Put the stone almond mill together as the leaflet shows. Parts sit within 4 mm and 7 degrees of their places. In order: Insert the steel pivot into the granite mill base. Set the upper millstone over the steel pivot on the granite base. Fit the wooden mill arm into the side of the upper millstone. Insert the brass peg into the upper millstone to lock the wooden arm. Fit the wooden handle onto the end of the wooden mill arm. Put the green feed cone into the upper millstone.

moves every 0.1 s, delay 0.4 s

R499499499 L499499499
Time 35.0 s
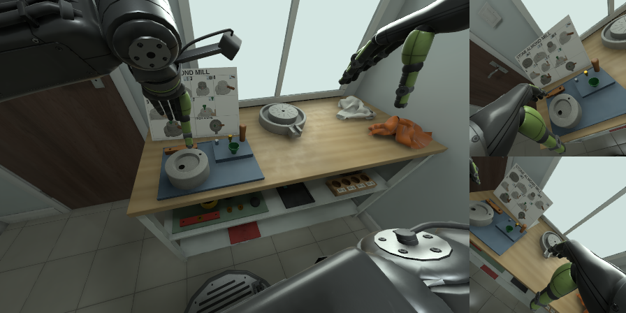C545 R566532328500600499463501593096t515488623i521606624m504606625r487607622l472604602e622525263 L471554325500600500536500407096t515512623i521394624m504394625r487393622l472396602e409517272

hold
R499499500i501500500r500489501l500498501
Ri502500500m501500500r500458494l502476507
Rm502500500r502437467l506446496
Rm502500500r503449447l507439468 L499500500
Ri501500500r502476456l505461455
Rr501496479l501489465
Rl500501483
Rr500500498
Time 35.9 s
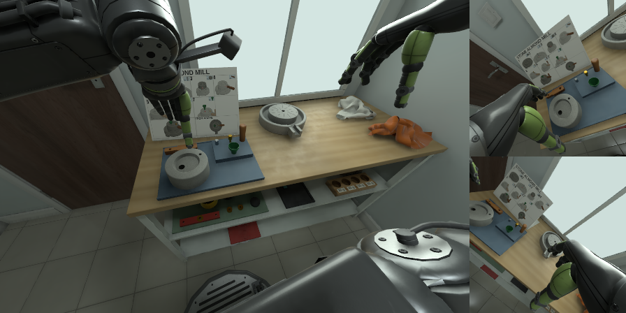C545 R566532328500600499463501593096t515488623i523605624m505606625r488563614l474578609e622525263 L471554325500600500536500407096t515512623i521394624m504394625r487393622l472396602e409517272

Rr500501496l501500497 B501500505
B503500518
Rr500500498 B506500536
Rr500500499 B509499551
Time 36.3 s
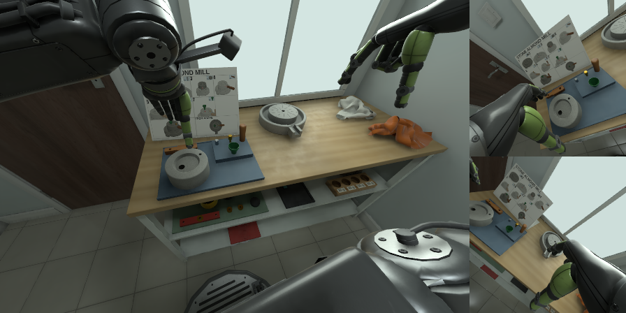C545 R566532328500600499463501593096t515488623i524605624m506606625r490539570l478539563e622525263 L471554325500600500536500407096t515512623i521394624m504394625r487393622l472396602e409517272

B511499561
B512499565
B512500563
B510500555
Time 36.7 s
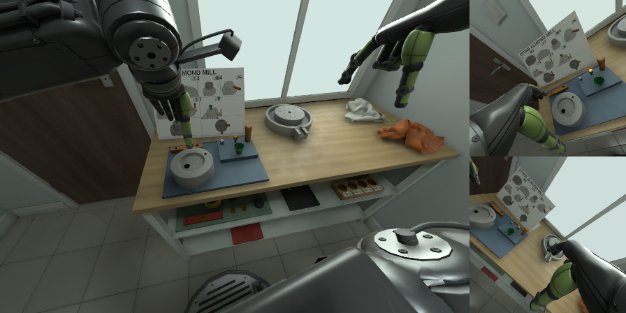C545 R566532328500600499463500593096t515488623i524605624m506606625r490540567l479539560e622525264 L471554325500600500536500407096t515512623i521394624m504394625r487393622l472396602e409517273

B507500542
B504500526
hold
hold
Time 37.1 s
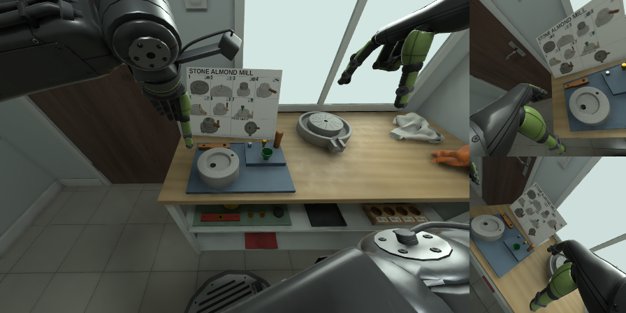C545 R566532328500600499463501593096t515488623i524605624m506606625r490540566l479539560e622525263 L471554325500600499536500407096t515512623i521394624m504394625r487393622l472396602e409517272

hold
hold
hold
R491504508501498498500t500502501i500497501m500498500
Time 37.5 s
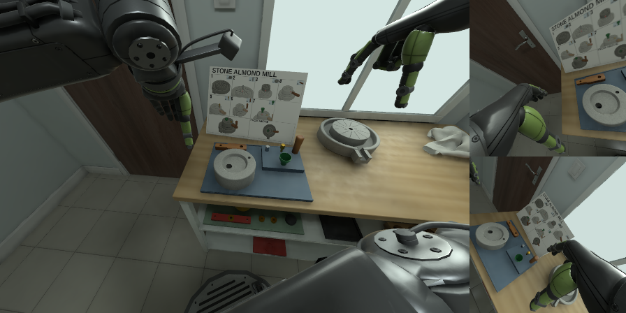C545 R567532328500600499463501593096t515488623i524605624m506606625r490540566l479539560e623525263 L471554325500600499536499407096t515512623i521394624m504394625r487393622l472396602e409517272

R484511517501496497500t500512501i500485501m500488500
R479518523502494496500t500511501
R476524527502493496500t500513501i500489500m500488500
R474528529503492495500t500512500i500490500m500488500
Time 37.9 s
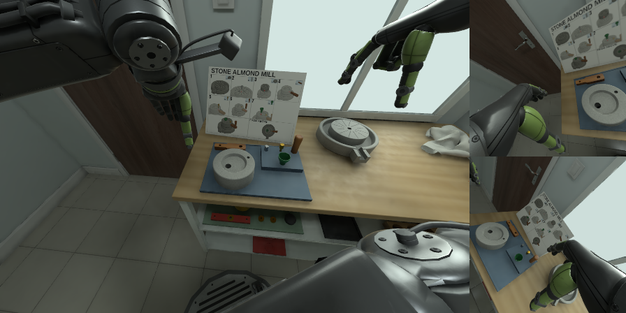C545 R566532328500600499463501593096t515488623i524605624m506606625r490540566l479539560e622525263 L471554325500600500536500407096t515512623i521394624m504394625r487393622l472396602e409517272

R474531529503492495500t500512500i500489500m500488500
R474533528504492496500t500511500i500489500m500488500
R475534528504492496500t500511500i500489500m500488500
R476535527504492496500t500510500i500489500m500488500
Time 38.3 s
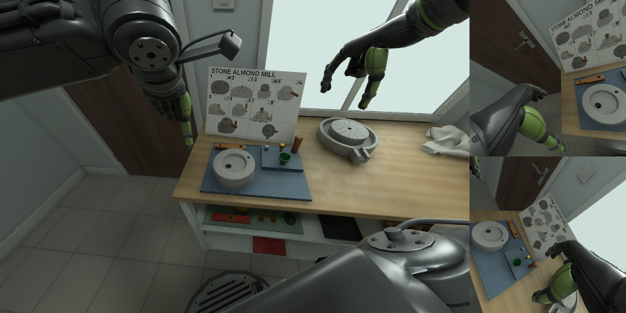C545 R560538336505600501457501590080t515499624i524591626m506595625r490540566l479539560e619521269 L471554325500600500536500407096t515512623i521394624m504394625r487393622l472396602e409517272

R476537527504493496500t500509500i500494500m500495500
R477538525504494497500t500503500i500496500m500495500
R479539523503494497500t500503500m500497500
R482540521503494498500t500502499i500497499m500498499l500500499
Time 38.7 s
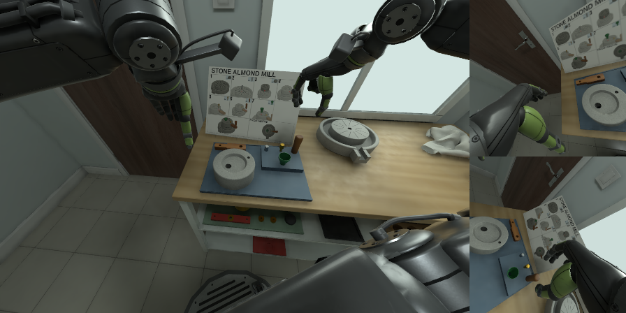C545 R548555350512599507445501584049t515514625i524577626m506579625r490540566l479539560e614515279 L471554325500600500536500407096t515512623i521394624m504394625r487393622l472396602e409517272

R484540518503495498500t501511498i499494499m500495499r500500498l500500498
R487538514503496499500t500503499i500498499m500498499r500500499l500500499
R489534510503497499500t500508498i500497499m500496499r500500498l500500499
R493529507502498499500t499496501i501504501m500502501r500500501l500500501
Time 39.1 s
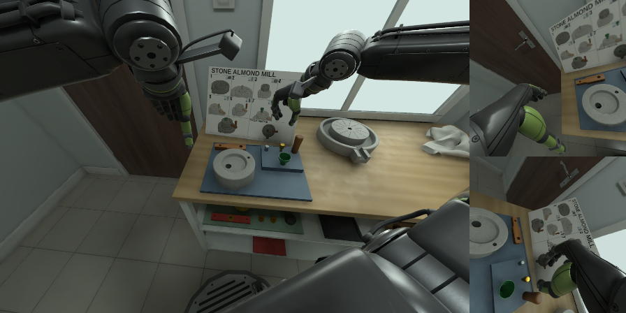C545 R539572361517598512437501578034t515521625i524570626m506571625r490540566l479539560e605511290 L471554325500600500536500407096t515512623i521394624m504394625r487393622l472396602e409517272

R496525504
R498520502501499500500i500503501
R499515500
R499507499
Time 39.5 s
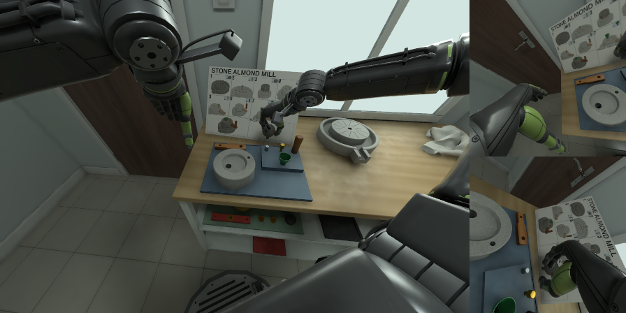C545 R533589368519597516432501573024t516528623i523566624m506567624r490540565l479539559e597512300 L471554325500600499536500407096t515512623i521394624m504394625r487393622l472396602e409517272

hold
hold
hold
hold
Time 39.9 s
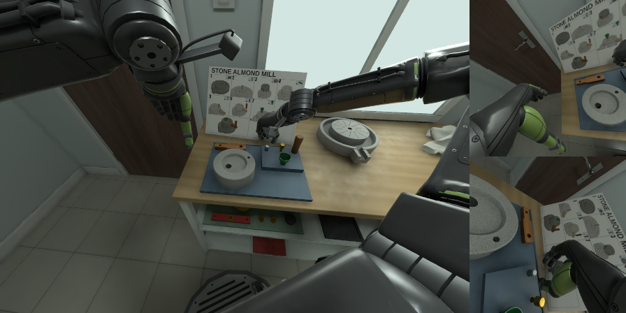C545 R532598369519597518431500572030t515524624i524569626m506569625r490540566l479539560e595515305 L471554325500600499536500407096t515512623i521394624m504394625r487393622l472396602e409517272

hold
R500498499
R500497498
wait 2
R499499499
hold
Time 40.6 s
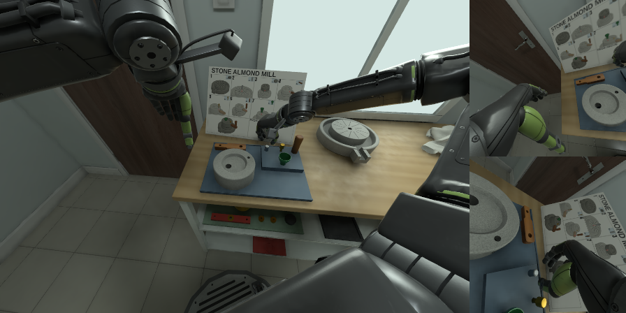C545 R532599369519597518431500572030t515524624i524569626m506569625r490540566l479539560e595516305 L471554325500600499536500407096t515512623i521394624m504394625r487393622l472396602e409517272

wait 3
R500505498t501504500i500498500m500498500
R500511497t501511498i500494499m500495499r500500498l500500498
R500514497t501505499i500497499m500498499r500500499l501500500
R499515498t501511497i499494498m500494498r500501498l500500498
R499513499t499496501i500501500m500500501r500500501l500500501
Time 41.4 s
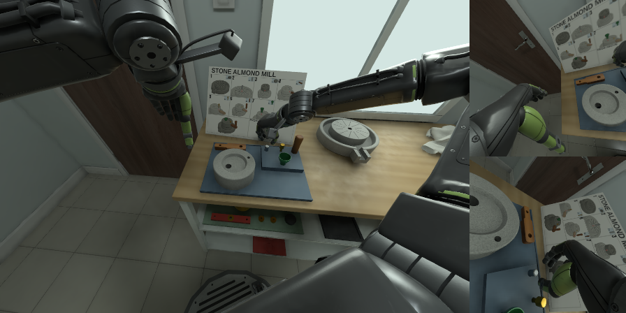C545 R532599369519597518431500572030t515524624i524569626m506569625r490540566l479539560e595515305 L471554325500600499536500407096t515512623i521394624m504394625r487393622l472396602e409517272

R499509499i500502501
Rt499492502
R500500499t500497501
hold
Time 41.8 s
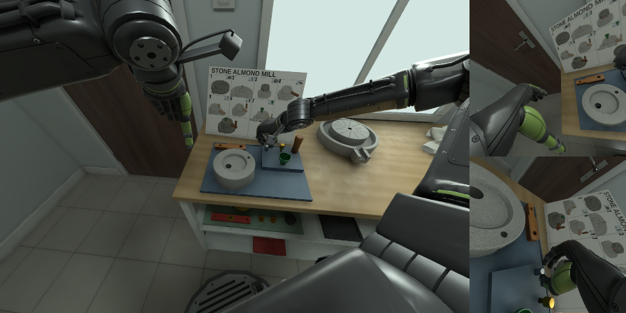C545 R532605368519597518431500572018t516532623i523564624m506566624r490540565l479539559e595519308 L471554325500600499536500407096t515512623i521394624m504394625r487393622l472396602e409517272

hold
Rt500506500i500495500m500494500
hold
Rt500506500i500495500m500494500
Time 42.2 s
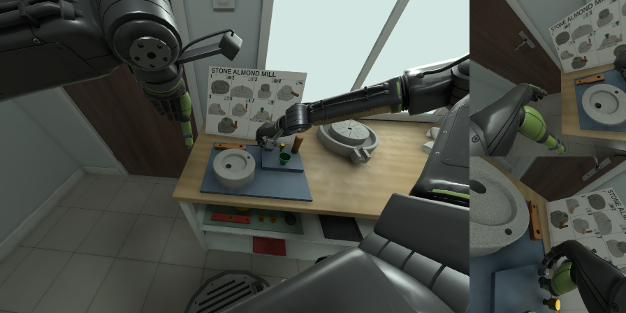C545 R532608368519597518431500572024t515527625i523566625m506566626r490540566l478539559e595520309 L471554325500600499536500407096t515512623i521394624m504394625r487393622l472396602e409517272

Rt500505500i500495500m500494500
Rt500505500i500495500m500494500
Rt500500499i500495500m500499499
Rt500505498i500498499m500497498
Rt501511496i499497498m500495497r500500498l501500499
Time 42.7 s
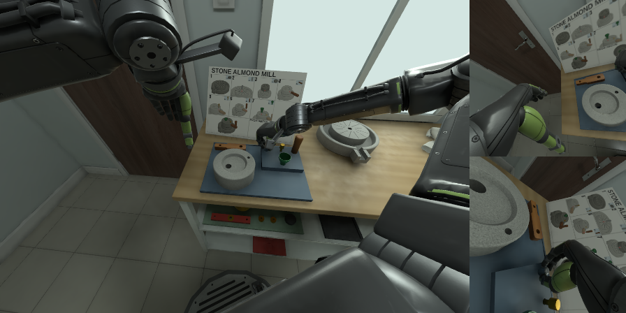C545 R532608368519597518431500572012t515533625i523561625m506560626r490540566l478539559e595521309 L471554325500600499536500407096t515512623i521394624m504394625r487393622l472396602e409517272

Rt501516495i499496498m500493497r500500497l501500497
Rt501512497m500494498
Rt501510497r500500497l501500497
Rr500500497l501500498
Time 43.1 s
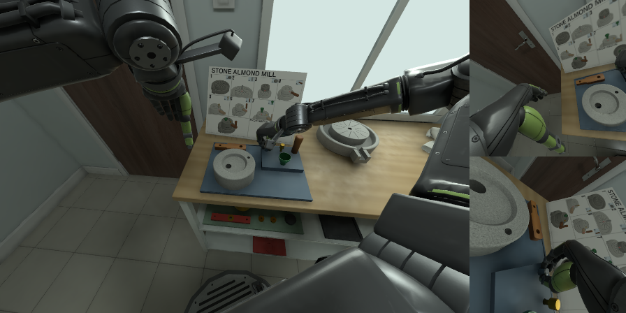C545 R532608368519597518431500572010t515533624i524558626m506558626r490540566l478539559e595521309 L471554325500600499536500407096t515512623i521394624m504394625r487393622l472396602e409517272

Rl500500498
Rr500500497l500500498
hold
R499495499r500501497l500501498
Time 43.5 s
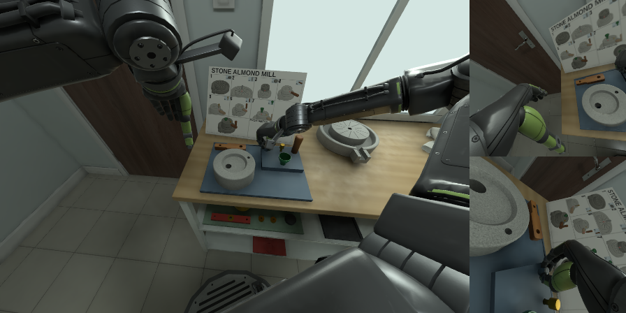C545 R532608368519597518431500572008t515535624i524559625m506558626r490540562l479539556e595521309 L471554325500600499536500407096t515512623i521394624m504394625r487393622l472396602e409517272

R499488499
R500478499
R502470499500501500500r499501499l500501498
R508465500500503500500
R518461503500506500500t501512496i499494498m499493497r500501499
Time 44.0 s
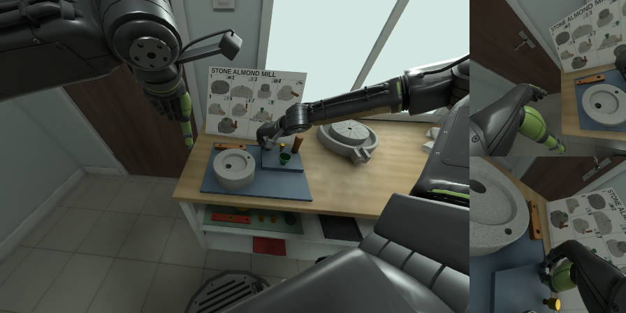C545 R532607368519597518431500572008t516535624i524559625m506558626r490540559l479540553e595520308 L471554325500600499536499407096t515512623i521394624m504394625r487393622l472396602e409517272

R528463507500510500500t501514496i499493498r500501499
R537469509500513500500m500492496l500501500
R543476511500515500500r500502499
R547481512500517499500i498492497
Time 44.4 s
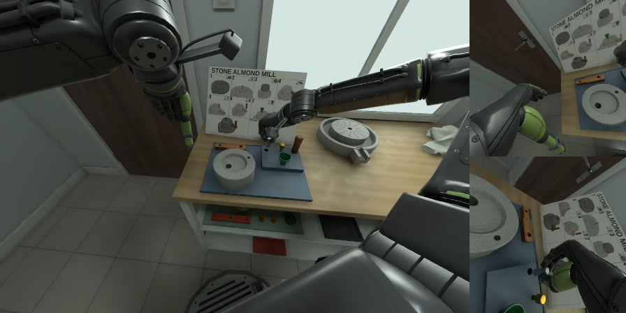C545 R533598369519597517432500573008t516535624i524559625m506558626r490541557l478541552e596514303 L471554325500600499536499407096t515512623i521394624m504394625r487393622l472396602e409517272

R548486512500517499500
R548489512500517499500
R549492512500517499500
R549494513500517500500e505502495
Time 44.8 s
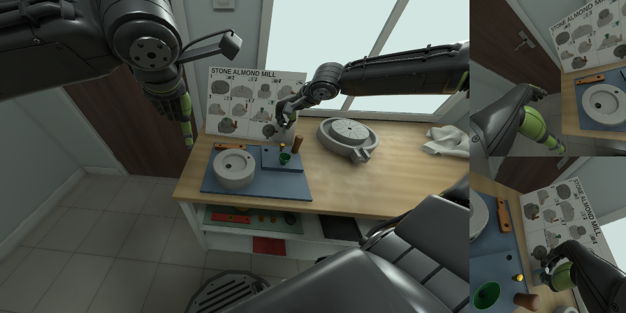C545 R549583373521597514447500585007t516535624i524559626m507557626r490542556l478542551e603513295 L471554325500600499536500407096t515512623i521394624m504394625r487393622l472396602e409517272

R550496513500518500500
R550497513501518499500
R549500512500517499500
R549502512500517499500
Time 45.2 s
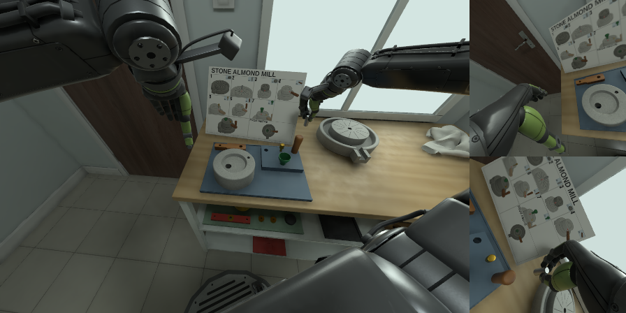C545 R570578379525597507470500596008t516535624i524558625m507557625r490543556l478542551e608515290 L471554325500600499536499407096t515512623i521394624m504394625r487393622l472396602e409517272

R549504512500517499500
R547505512500517499500
R543506511501515500500
R539507509501513500500
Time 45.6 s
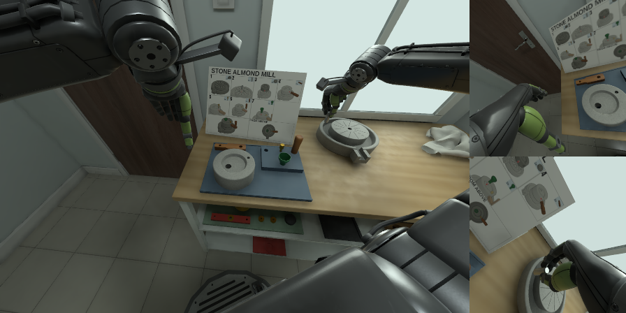C545 R592578385526597500497500600008t516535624i524558625m507557625r490543556l478542551e609517290 L471554325500600499536500407096t515512623i521394624m504394625r487393622l472396602e409517272

R533508507501512499500
R526509506501510499500
R519509505500507499500
R513510503500504499500
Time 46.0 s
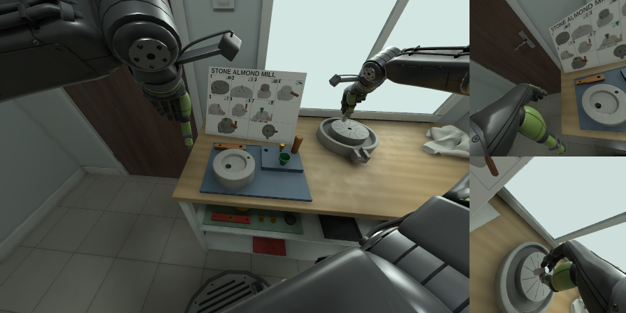C545 R613581391525597494521501598008t516535624i524558625m507557625r490543556l478542551e608520295 L471554325500600499536500407096t515512623i521394624m504394625r487393622l472396602e409517272

R506507501501502500500
R502502499
hold
hold
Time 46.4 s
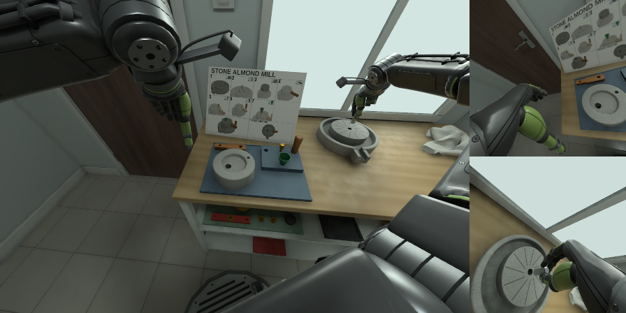C545 R625586394524597490536501593008t516535624i524558625m507557625r490543556l478542551e605524300 L471554325500600499536500407096t515512623i521394624m504394625r487393622l472396602e409517272

hold
Rt501515495m499494497
hold
hold
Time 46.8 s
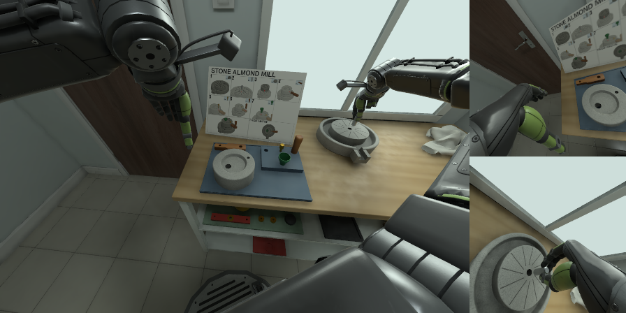C545 R627588394524597490538500593008t516535624i524558625m507557625r490543556l478542551e605525301 L471554325500600499536500407096t515512623i521394624m504394625r487393622l472396602e409517272

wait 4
R499498498
hold
hold
hold
R499499498
R497501498501500502500
R497502498501500504500
R497503498501500503500
R498504498501500502500
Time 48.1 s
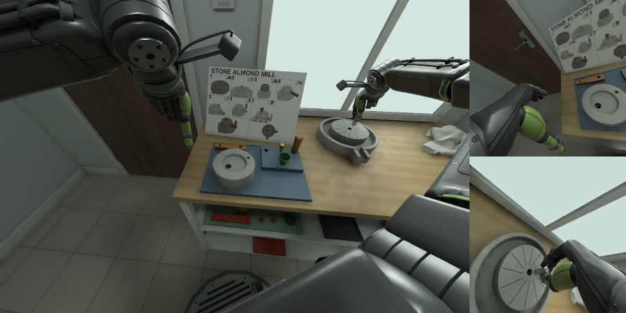C545 R627588394524597490538500593007t515535624i524558625m506557625r490543556l478542551e605525301 L471554325500600499536500407096t515512623i521394624m504394625r487393622l472396602e409517272

R499504498
R499503499
R499504499
R499504499
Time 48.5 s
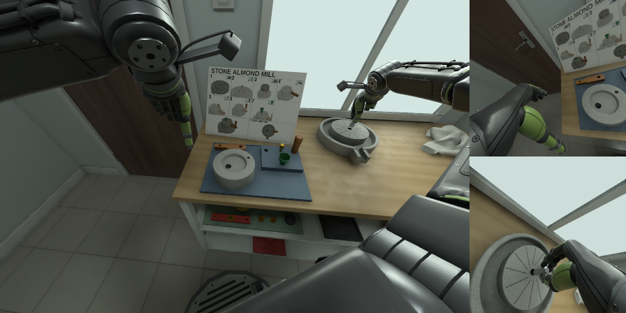C545 R626590394520598492538500593007t515535624i524558625m506557625r490543556l478542551e606526300 L471554325500600499536500407096t515512623i521394624m504394625r487393622l472396602e409517272

R500504498
R500503498
R499504498
R499504499
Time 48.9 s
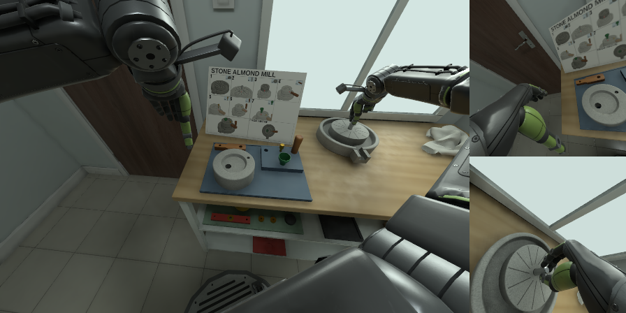C545 R626593394519598492537500593007t515535624i524558625m506557625r490543556l478542551e607527300 L471554325500600499536500407096t515512623i521394624m504394625r487393622l472396602e409517272

R499504499
R499504498
R499504498
R499504498
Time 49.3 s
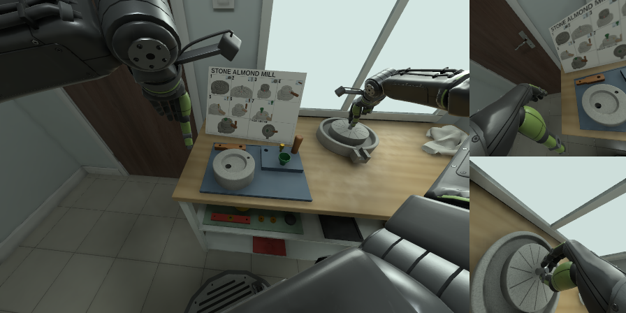C545 R626595394519598492538500593007t515535624i524558625m506557625r490543556l478542551e607528301 L471554325500600499536500407096t515512623i521394624m504394625r487393622l472396602e409517272

R499504499
R499503499
hold
hold
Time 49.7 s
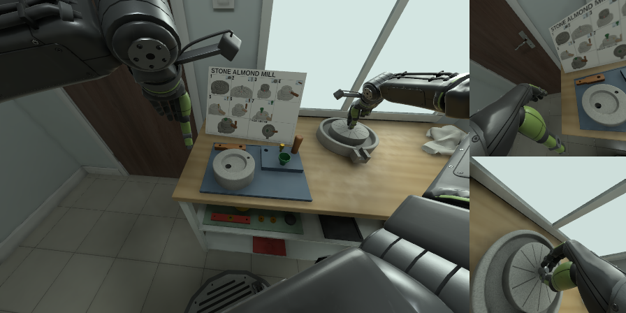C545 R626597394519598492537500593007t515536624i524559625m506557625r490543556l478542551e607529301 L471554325500600499536500407096t515512623i521394624m504394625r487393622l472396602e409517272

Rt500510497i499494498m500496499
Rt500503499i500498499m500499499
Rt500499500i500501500m500501500
Rt500497500i500503500m500503500
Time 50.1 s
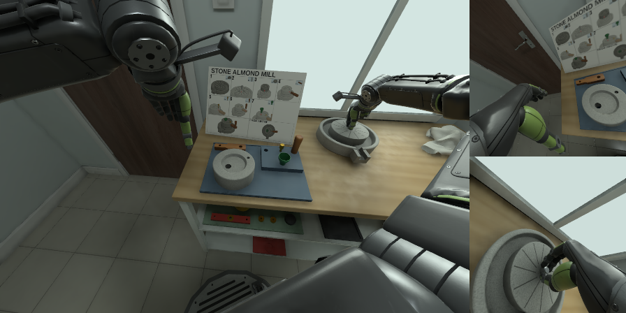C545 R626599394519598492538500593007t515536624i524559625m506557625r490543556l478542551e607529302 L471554325500600499536500407096t515512623i521394624m504394625r487393622l472396602e409517272

Rt500495500i500505500m500505500
Rt500491500i500510500m500510500r500498504l501498503
Rt500493500i500510500m500508499r500499503l500499503
Rt500496500i499509500m500504500r500498507l500499504
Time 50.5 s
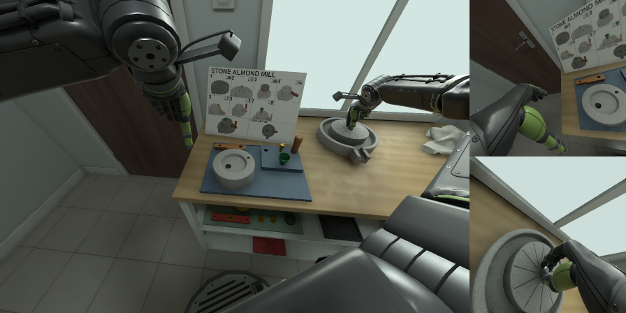C545 R626599394519598492538500593010t515534624i524559625m506559626r490543556l478542551e607529302 L471554325500600499536500407096t515512623i521394624m504394625r487393622l472396602e409517272

Ri499506500r500499504l500499502
Ri500502500r500500504l501498504
R500498498i500497500r500500502
Rr500500502l501499503
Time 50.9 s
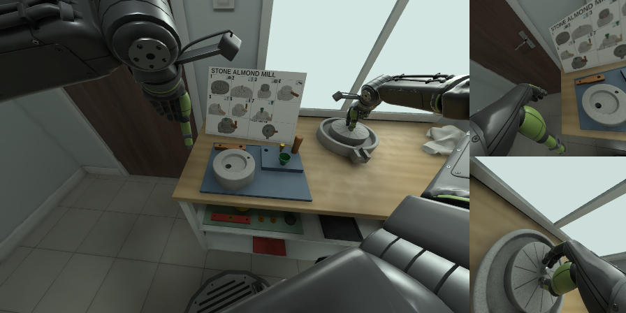C545 R625599394519598492537500593027t515526624i524569625m506568625r490542559l478541554e607529302 L471554325500600499536499407096t515512623i521394624m504394625r487393622l472396602e409517272

R499497498i500496501r500500502e498497501
R499489499r500500502l500500502
R499481499i500498500r500499501
R500478499
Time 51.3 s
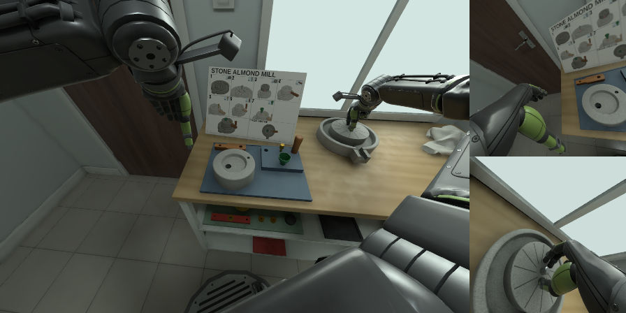C545 R626599394519598492538500593028t515526624i523570625m506568626r490541564l479539558e607529302 L471554325500600499536499407096t515512623i521394624m504394625r487393622l472396602e409517272

R500481498
R499488498
hold
R499498499
